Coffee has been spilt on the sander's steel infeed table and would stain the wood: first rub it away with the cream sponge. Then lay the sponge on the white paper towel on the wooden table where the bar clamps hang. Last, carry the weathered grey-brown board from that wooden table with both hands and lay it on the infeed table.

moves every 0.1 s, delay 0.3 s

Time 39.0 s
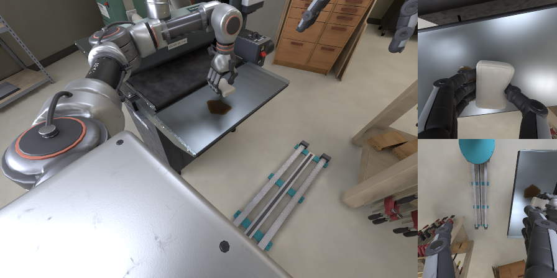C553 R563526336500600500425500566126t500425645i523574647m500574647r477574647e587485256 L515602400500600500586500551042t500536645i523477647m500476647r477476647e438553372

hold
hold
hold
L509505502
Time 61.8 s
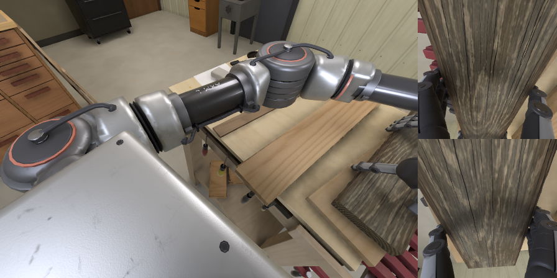C553 R669602330516598514440499580126t500418641i523581643m500580643r477579644e631529243 L617602291518598511440502580126t500583641i523418642m500421644r477422644e536544328

Rt500525508i500485505m500486505r500487505 Lm500515505r500513504
Rt500524508i500486505 Lt500479507i500511504m500516505
Li500509504r500513505
hold
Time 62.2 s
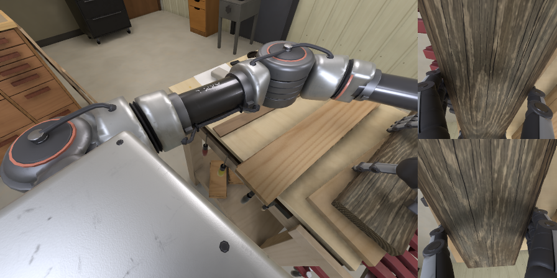C553 R669601330516598514440498580126t500420642i523578644m500577645r477576645e631529243 L617602291518598511440502580126t500578642i523422643m500423644r477423645e536544328

R500501500 L500500500
R500494500 L500493500
R501486501 L501485501
R500478501 L500478500
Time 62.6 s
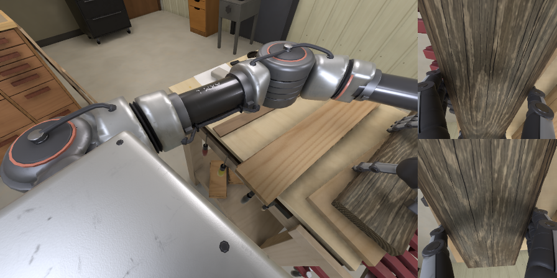C553 R669601330516598514440498580126t500421642i523578644m500577645r477577645e631529243 L617602291518598511440502580126t500579642i523422644m500423644r477423645e536544328

R498472500 L498472499
R495464500 L495466500
R492462500e495480498 L491464502500501500500
R484472500500505500500e495479497 L477473510500506500500
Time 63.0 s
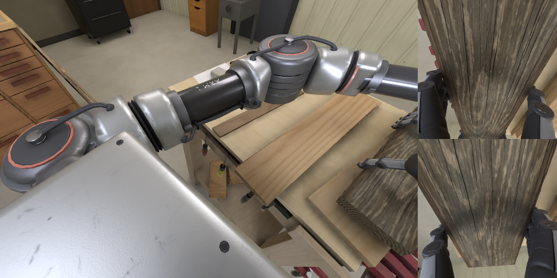C553 R668596330516598514440499580126t500421642i523578644m500577645r477577645e630527242 L617595291517598511440502580126t500579642i523422644m500423644r477423645e535541328

R476484498500510500500e497482496 L463484519500511500500
R470492499500512500500e496484496 L456492524500513500500
R468495499500512500500e495485497 L454496524500513500500
R467496498500512500500e495486498 L455497524500513500500
